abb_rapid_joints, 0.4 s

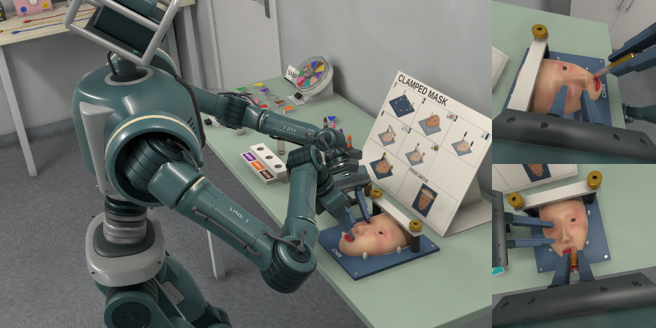R joints 48 32 -66 115 -145 90 57, 452 -86 100, 42 8 -90, 21 -98 1, 15. L joints 50 25 -68 80 -93 50 -48, 506 -22 62, 9 -72 -68, -99 -11 -2, 26. Torso joints 435. Base. Camera 64 -1430 1024, 11 87 -47, 98 -18 -11
T_ROB_R: MoveAbsJ [47.7,31.9,-66.2,114.9,-144.7,89.7,57.0], vmax, fine, tool0;
T_ROB_R: g_MoveTo 15.2;
T_ROB_L: MoveAbsJ [50.4,24.8,-67.6,79.7,-93.2,49.9,-48.4], vmax, fine, tool0;
T_ROB_L: g_MoveTo 26.3;
Set_torso [435.4];
Set_base [0.0,0.0,0.0];

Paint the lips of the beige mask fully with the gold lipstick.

T_ROB_R: MoveAbsJ [48.2,30.7,-66.2,114.2,-144.6,90.1,57.1], vmax, fine, tool0;
T_ROB_R: g_MoveTo 0.2;
T_ROB_L: MoveAbsJ [50.4,24.6,-67.8,79.1,-93.1,50.1,-48.5], vmax, fine, tool0;
T_ROB_L: g_MoveTo 26.2;
Set_base [-0.1,0.1,0.0];
